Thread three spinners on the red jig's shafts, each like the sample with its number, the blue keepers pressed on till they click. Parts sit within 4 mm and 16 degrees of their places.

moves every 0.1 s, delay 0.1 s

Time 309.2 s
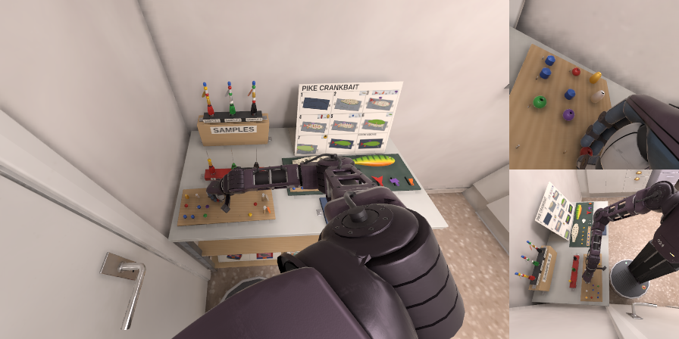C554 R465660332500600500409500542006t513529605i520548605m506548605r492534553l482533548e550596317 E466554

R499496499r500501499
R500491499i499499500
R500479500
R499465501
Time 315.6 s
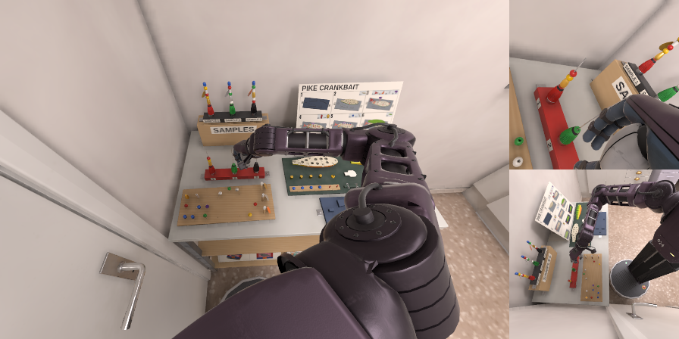C554 R492630350500600500439499579020t513523605i520555605m506556606r492534555l482533549e572575318 E466554

R534527487499515499500
R522523491499510499500
R511516495500505500500
R503509498
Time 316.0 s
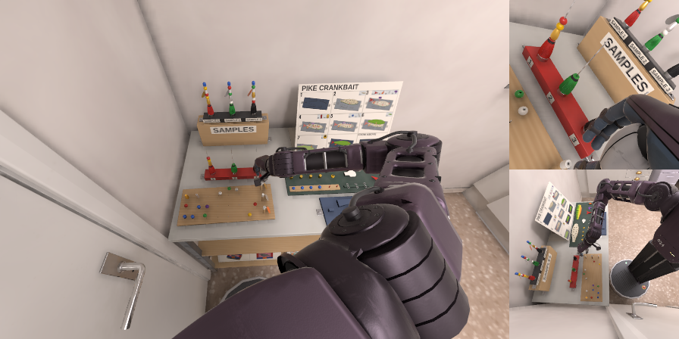C554 R507641345500600500457500590020t513523605i520555605m506556606r492534555l482533549e580574313 E466554

hold
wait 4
R499500500
hold
hold
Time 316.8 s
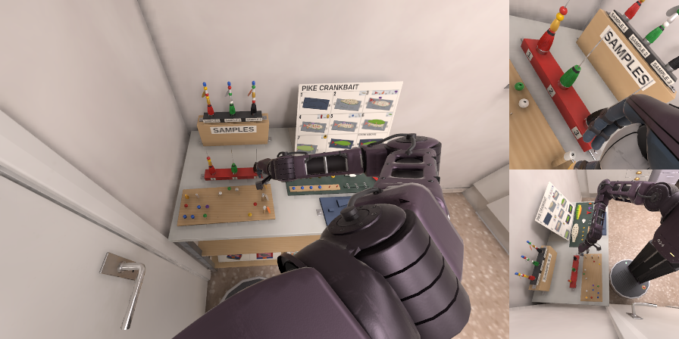C554 R508643345500600500458500591020t513523605i520555605m506556606r492534555l482533549e580575312 E466554

hold
R498503499
R496508499
R496515498
R497518499
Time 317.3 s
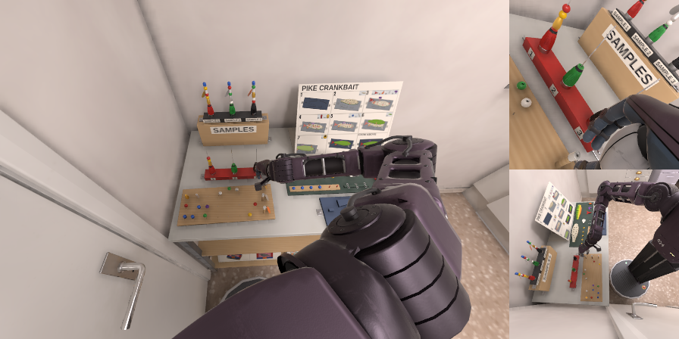C554 R507646345499600500458500591020t513523605i520555605m506556606r492534555l482533549e580576312 E466554

R497515499
R498509499
R499504499
hold
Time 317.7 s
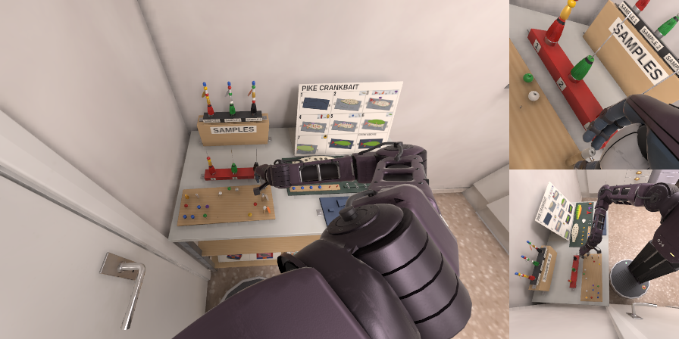C554 R506652345499600500458500591020t513523605i520555605m506556606r492534555l482533549e578580311 E466554

hold
Rt500506500i500494500m500494500
hold
Rt500506500i500494500m500494500
Rt500506500i500494500m500494500
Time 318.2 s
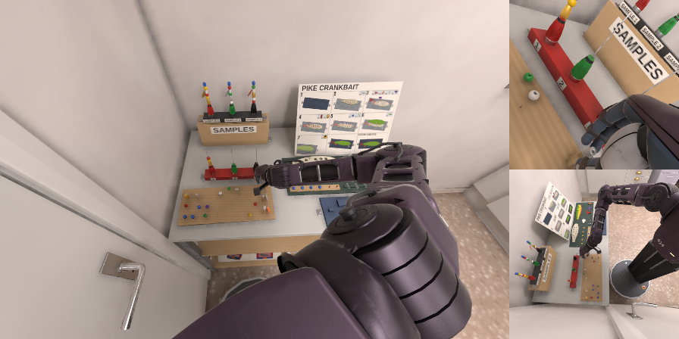C554 R506652345499600500458500591010t513528605i520551606m506551606r492534555l482533549e578580311 E466554

Rt500506500i500494500m500494500
Rt500506500i500494500m500494500
Rt500503499i500497499m499498499
R500499499t500505498m499497498r500500499
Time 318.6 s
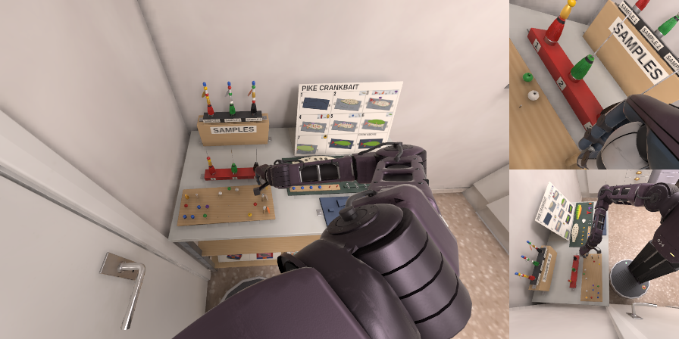C554 R506652345499600500458500591001t513532606i520545606m506547607r492534555l482533549e578580311 E466554

R500498499r500500498l501500498
R499496499t500507498i499497500m500494498
R499494499r500500498
R499491500
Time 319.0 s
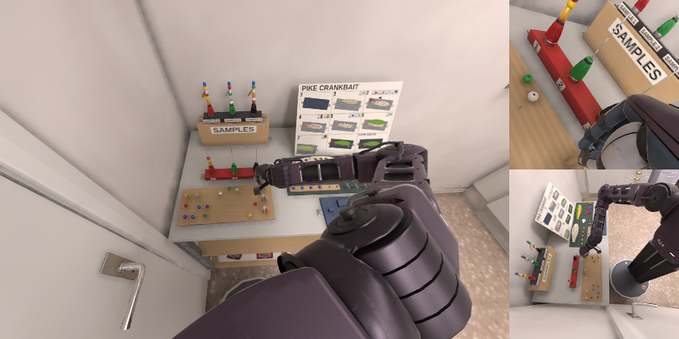C554 R506650345499600500458500591000t513534605i520545606m505546606r492534553l482533548e578580312 E466554

R499488499
R499483493500499499500
R500478486500496499500
R501477472500491500500
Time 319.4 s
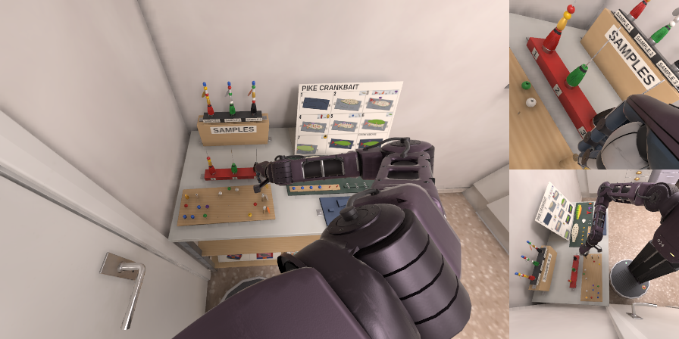C554 R507644343500600500457500590000t513533605i520543606m506545606r492534552l483533547e579577312 E466554

R501478459500486500500
R498476454500484500500
R493473459499483500500
R484467476499482500500
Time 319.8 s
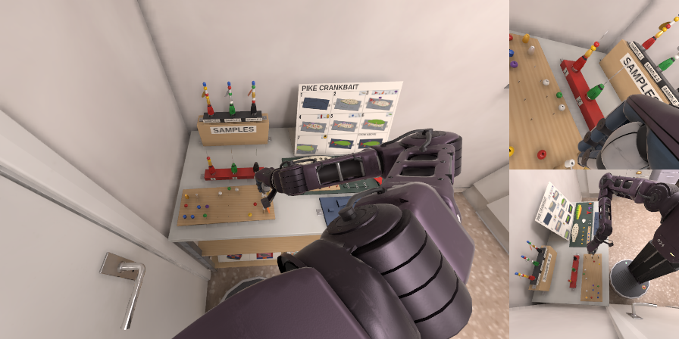C554 R506634327500600501440499580000t513533605i520543606m506545606r492534552l483533547e585570310 E466554

R474463496499481500500
R466470515500481500500e485500515
R462480526500482500500e477507519
R460487532499482500500t498506498i500498499r499500499l500501499
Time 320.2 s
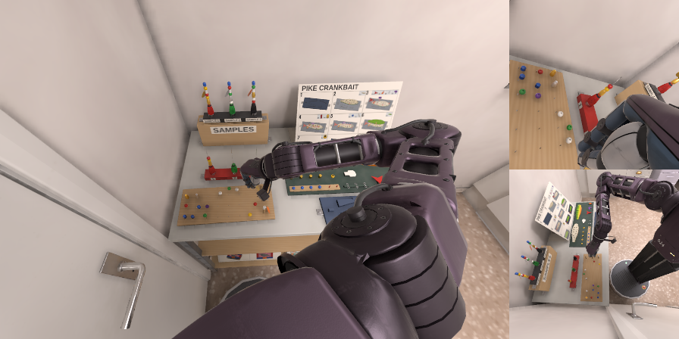C554 R495621327500600501420500560000t513533605i520543606m506545606r492534552l483533547e582567314 E466554

R460492534500481500500
R460495535500481500500
R461498535500482500500
R461499536501482501500
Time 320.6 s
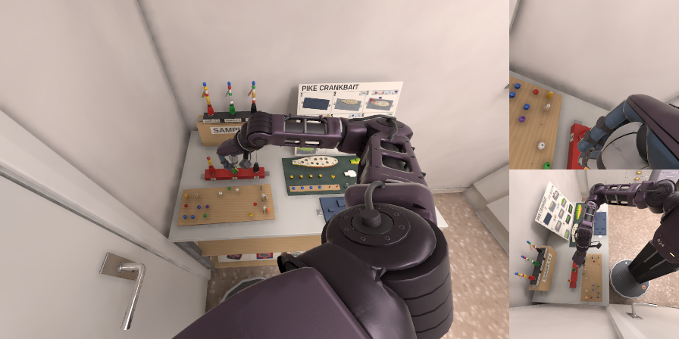C554 R478618342501600499407501536000t513533605i520543605m506545606r491534551l482534547e568572322 E466554

R461500536501482501500
R464500533501483500500
R468500529501484500500
R477500521501488500500
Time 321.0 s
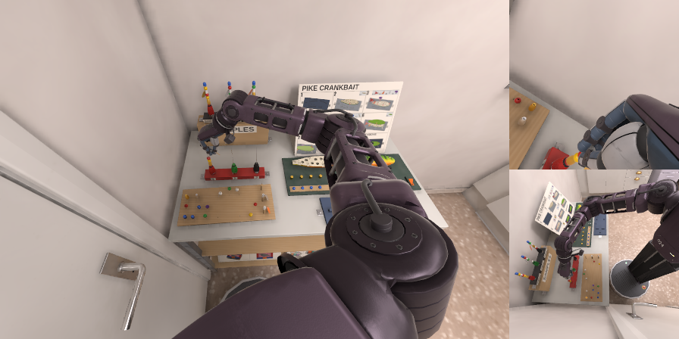C554 R462618357500600499401501510000t513533605i520543605m506545606r491534551l482534547e548575329 E466554

R486500512501493500500
R494500504501497500500
hold
hold
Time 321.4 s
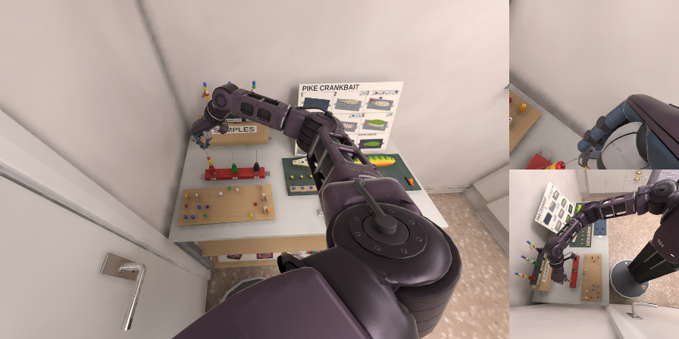C554 R457618362500600499400500500000t513533605i520543605m506545606r491534551l482534547e537575331 E466554

hold
hold
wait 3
R501505499t500506498
R501509500
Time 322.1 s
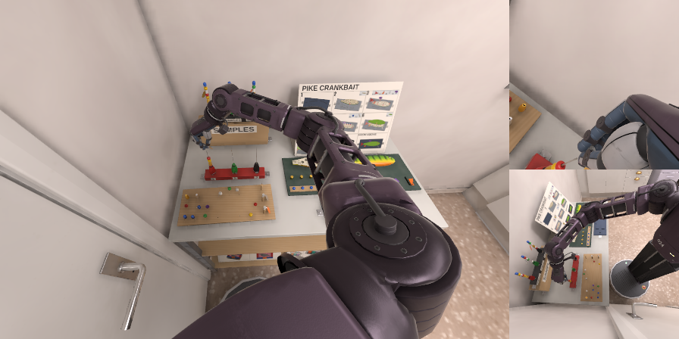C554 R457618362500600500400500501000t513533605i520543605m506545606r491534551l482534547e537575331 E466554

R500509499
R500507499
R500505499
R500504499
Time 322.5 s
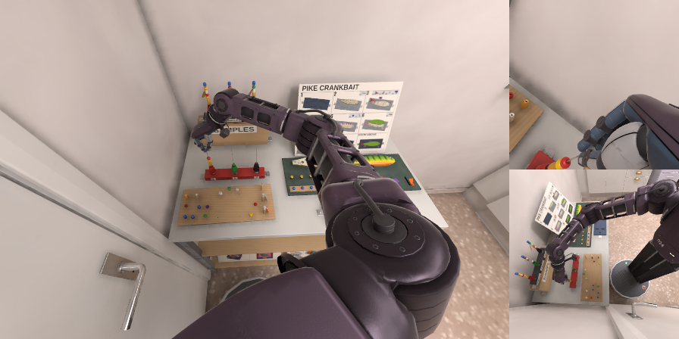C554 R457622362500600500400500501000t513533605i520543606m506545606r491534551l482534547e537577330 E466554

hold
R500501498
hold
hold
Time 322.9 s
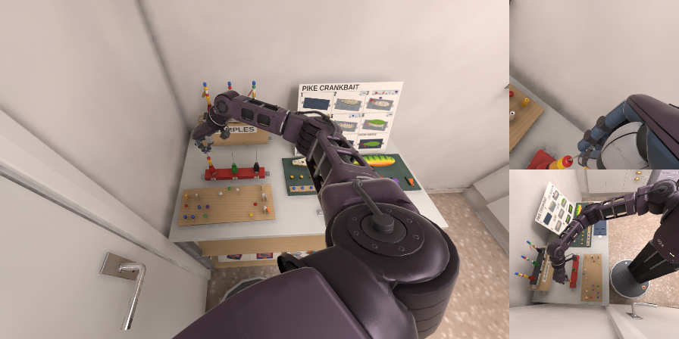C554 R457623362500600500400500501000t513534605i520543606m506545606r491534551l482534547e537578330 E466554

R499506499
R499514499500499500500
R499518499
R499516499
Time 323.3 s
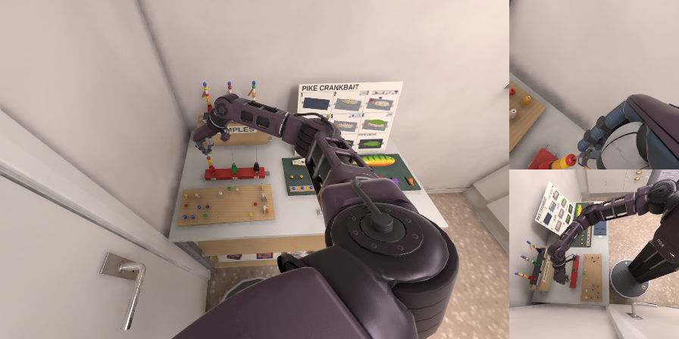C554 R457626362500600500400500500000t513533605i520543606m506545606r491534551l482534547e536579330 E466554

R500509498
R500503498
hold
hold
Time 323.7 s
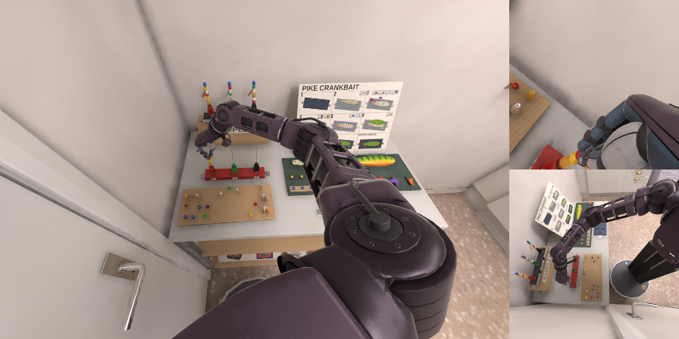C554 R457631362500600500400500500000t513533605i520543606m506545606r491534551l482534547e536581329 E466554

Rt500504499m500496498
Rt500501500i500499500m500499500
R500499499t500499500i500501500m500501500
Rt500497500i500503500m500504500
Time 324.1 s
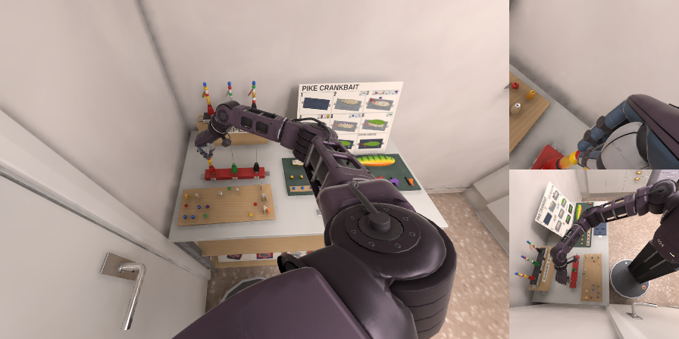C554 R457631362500600500400500500000t513533605i520543606m506545606r491534551l482534547e536581329 E466554

Rt500495500i501506500m500505500
Rt499489499i500514500m500511499r500500502l500500501
Rt499492499i500515499m499511498
Rt499495500i499508500m499506499
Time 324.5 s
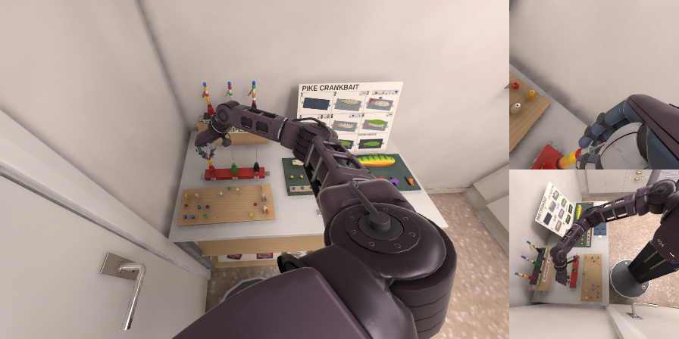C554 R457631362500600500400500500010t513528605i521549606m506551606r491534552l482534547e536581329 E466554

Rt500499500i499501500m500501500r500500502l500500501
Rm500498500l500500501
R499500499m500498500l500500501
R498503499r500500501
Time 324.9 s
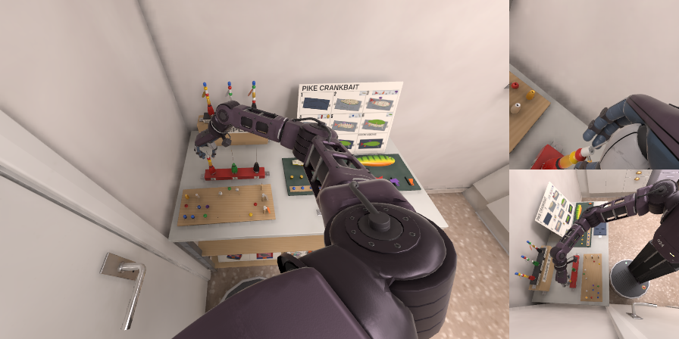C554 R457631362500600500400500500021t513523605i520556606m505557605r491534554l482534548e536581329 E466554

R497505500l500500501
R496504504
R495502506
R494500506l501499500
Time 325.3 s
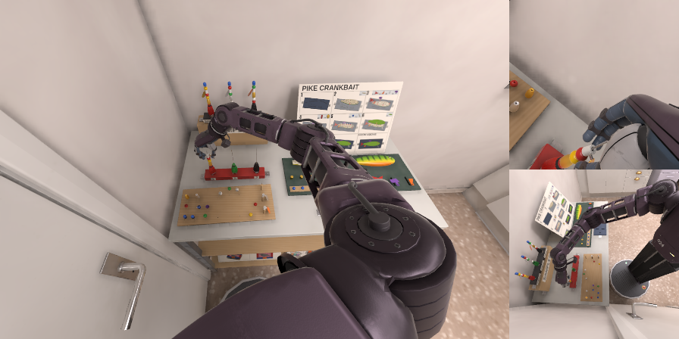C554 R456633363500600500400500500020t513523605i520556605m505556605r491534555l481534549e533582328 E466554

R493499506
R493499503l501499500
R494499501l500500501
Rl500500501
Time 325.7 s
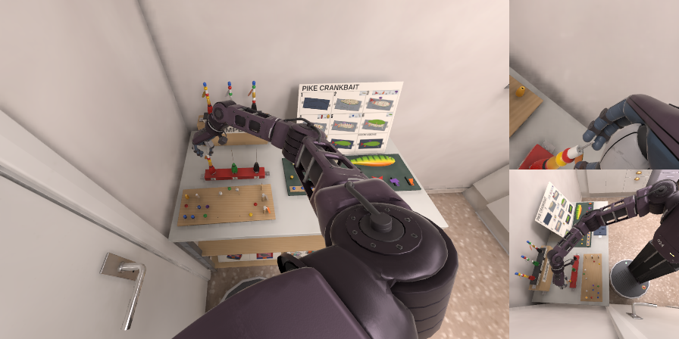C554 R454633366500600499400500500020t513523605i520556605m505556605r491534555l482533549e529581329 E466554

hold
R501498499
R501495500
R501492500
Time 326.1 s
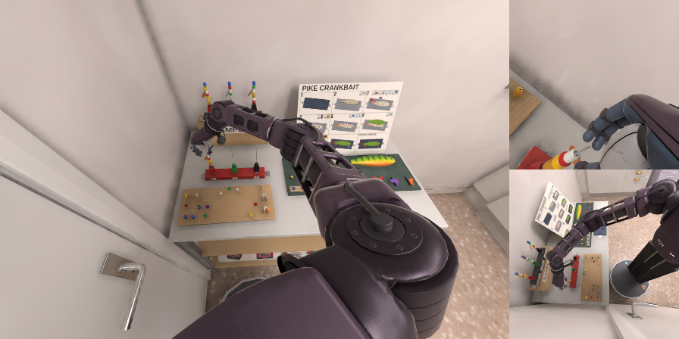C554 R453632366500600500400500500020t513523605i520556605m505556605r491534555l482533550e528581329 E466554

R501492499
R501494499
Re502496502
hold
